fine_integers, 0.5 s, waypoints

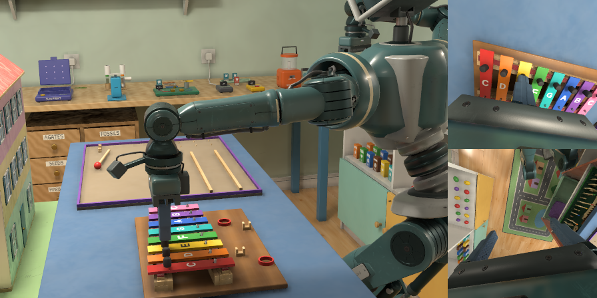R 339 -243 227, 0 0 -100, 0 100 0, 110. L 31 739 72, 2 1 -100, 86 -51 1, 0. Base. Camera -797 1328 505, 72 -64 -26, -67 -74 -2
33936,-24264,22746,1,-31414,-31,11000,3125,73863,7215,-27325,-15480,-312,0,0,0,0

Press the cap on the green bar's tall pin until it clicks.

33949,-24128,22843,3,-31415,2,11000,6232,71775,7719,-27389,-15468,-207,0,6,-2,0
